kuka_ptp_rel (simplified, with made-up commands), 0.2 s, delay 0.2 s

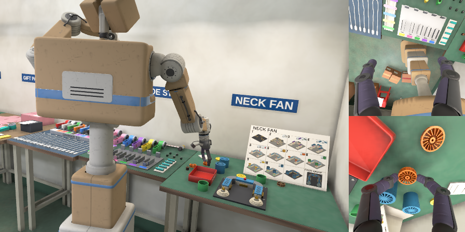R joints 23 17 6 59 -17 -77 -20, 438 -463 43, 9 -18 -98, 91 41 0, 35, tips 0 -25 146, 0 27 146. L joints 132 6 -112 85 -77 42 -104, 393 117 458, 0 0 -100, 0 -100 0, 126, tips 0 75 146, 0 -74 147. Torso joints 661. Base. Camera -917 -425 558, 98 13 -18, 14 -99 7

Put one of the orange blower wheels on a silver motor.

R: PTP_REL {A1 -6.85, A2 -2.75, A3 8.37, A4 11.68, A5 -3.02, A6 -5.13, A7 -1.96}
R: GRIP(20.5)
R: SET_thumb({thumb_x 0.0, thumb_y 2.7, thumb_z -0.4})
R: SET_index({index_x 0.0, index_y -3.6, index_z -0.9})
L: PTP_REL {A1 -0.01, A2 -0.05, A3 -0.03, A4 -0.08, A5 0.00, A6 0.02, A7 -0.04}
